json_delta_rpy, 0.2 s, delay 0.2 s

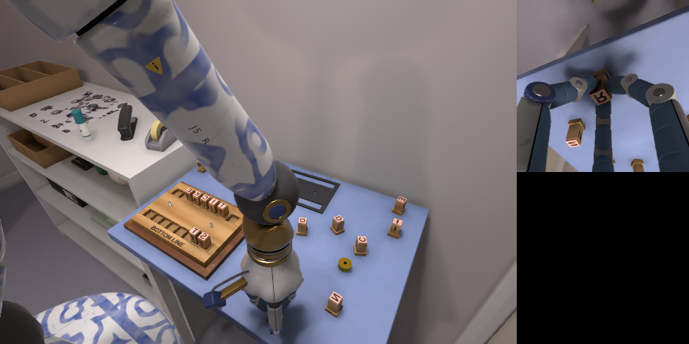R 336 -114 41, -1 0 -100, 78 63 -1, 16, tips 0 -17 146, 11 7 145, -15 9 146. Base. Camera 131 -263 510, 64 49 -60, 57 -82 -6

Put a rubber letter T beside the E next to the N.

{"arm": {"position": {"x": 14.1, "y": 38.3, "z": 28.1}, "rotation": {"roll": 0.0, "pitch": -0.1, "yaw": -0.9}, "grip": 0.01}}
